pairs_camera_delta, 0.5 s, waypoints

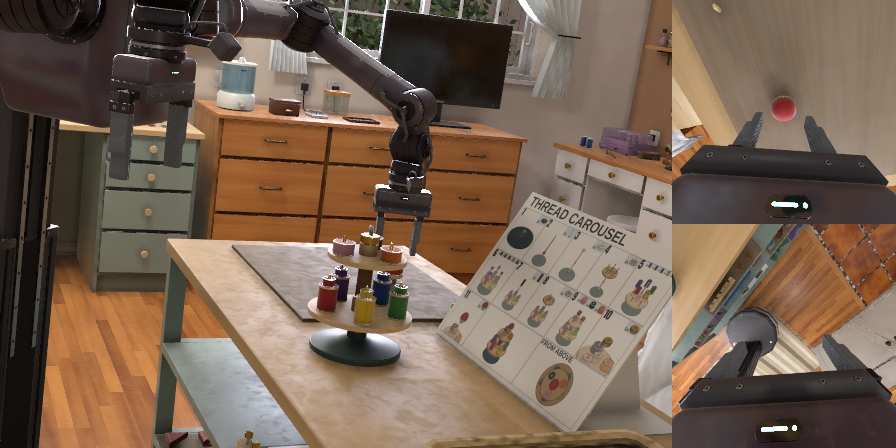R -216 -71 1120, -13 97 22, -33 17 -93, 110. L 120 47 1964, -13 97 22, -99 -11 -7, 60. Base. Camera 542, 13 -97 -22

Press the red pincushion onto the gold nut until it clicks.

R: position x=-1 y=+0 z=+0 rotation rx=+0.1 ry=+0.1 rz=+0.0 | L: position x=-4 y=+30 z=+6 rotation rx=+0.0 ry=+0.1 rz=+0.0 | base forward=+0 left=+0 turn_left=+0.0
